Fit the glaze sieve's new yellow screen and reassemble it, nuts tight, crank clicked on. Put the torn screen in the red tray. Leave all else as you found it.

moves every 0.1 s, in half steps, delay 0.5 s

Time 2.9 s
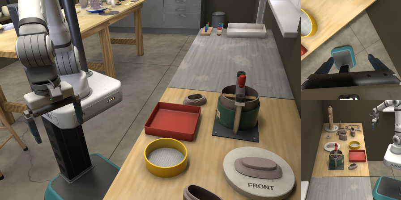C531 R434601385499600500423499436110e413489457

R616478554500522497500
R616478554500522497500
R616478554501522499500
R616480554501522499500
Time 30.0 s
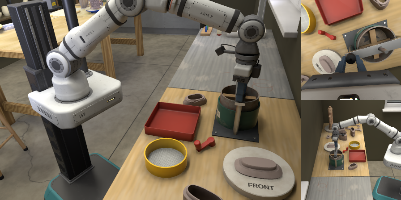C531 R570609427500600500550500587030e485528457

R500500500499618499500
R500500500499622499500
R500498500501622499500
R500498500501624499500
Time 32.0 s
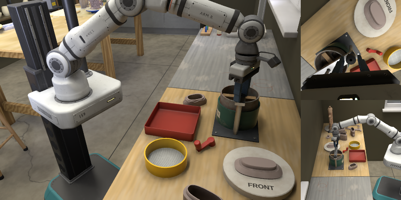C531 R570610427500600500420500439041e485528457

R500500500500624500500
R500500500500624500500
R499500501500622500500
R499500501499614499483
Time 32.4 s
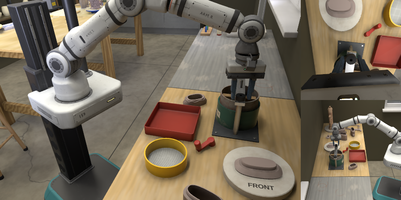C531 R570609427500600500403500523041e485528457

R500498500499574499500
R500498500500520500500
R501500499500456500500
R501498499500406500500
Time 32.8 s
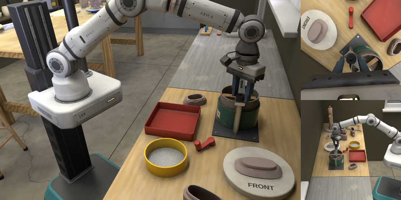C531 R570610427499600500457500590041e485528457

R501498499500380500493
R501498499500374500500
R501498499500374500504
R501498499500376500500
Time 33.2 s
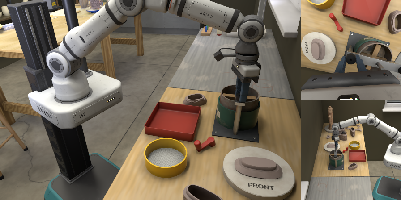C531 R570610427500600500494500600031e485528457

R501498499500376500500
R501498499500374500500
R501498499500374500500
R501498499500374500500
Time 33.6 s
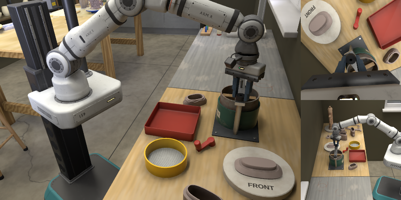C531 R570609427500600500422500563031e485528457

R501498499499376501500
R501498499499376501500
R501498499499374499500
R501498499499374499500
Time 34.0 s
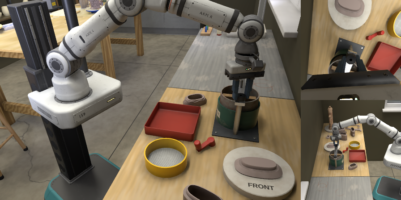C531 R570609427500600500402500480031e485528457

R501498499497374500500
R501498499497376500500
R501498499499376499500
R501498499499376499500
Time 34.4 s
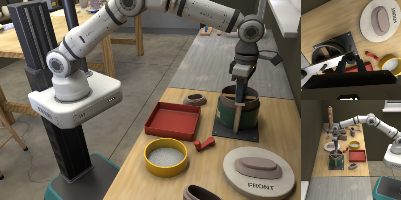C531 R570609427500600501453500412031e485528457

R501498499499376499500
R501498499499378499500
R501498499499378499500
R501498499499378499500
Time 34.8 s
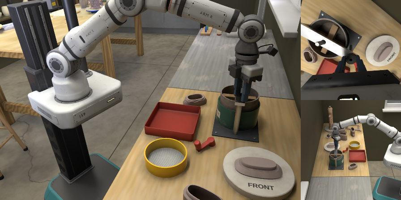C531 R570609427500600500540501408031e485528457

R501498499499376499500
R501498499499376499500
R501498499499376499500
R501498499499386499500
